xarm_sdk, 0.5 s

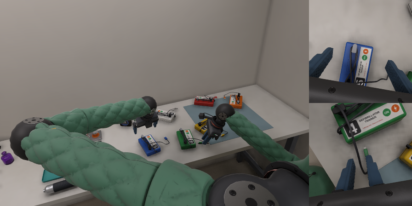R 705 -15 40, 21 36 -91, 93 -36 7, 22. L 828 275 114, 38 6 -92, 15 -99 0, 102. Camera -66 406 845, 82 -18 -54, -26 -96 -8
right.set_servo_cartesian([705.3, -14.8, 40.0, 175.5, -24.4, 71.0])
right.set_gripper_position(171)
left.set_servo_cartesian([827.6, 274.6, 113.9, 180.0, -22.7, 8.8])
left.set_gripper_position(792)

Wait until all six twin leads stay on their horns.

right.set_servo_cartesian([708.0, -10.3, 28.5, 175.7, -24.4, 70.6])
right.set_gripper_position(1)
left.set_servo_cartesian([827.7, 274.5, 113.8, 180.0, -22.7, 8.8])
